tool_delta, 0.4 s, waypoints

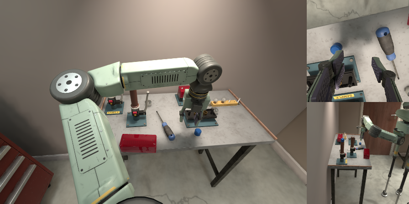R 156 410 370, 0 100 9, -99 -1 13, 52. Base. Camera 1344, 0 65 76, 100 0 0

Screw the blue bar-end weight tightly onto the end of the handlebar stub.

R489438521500511485500
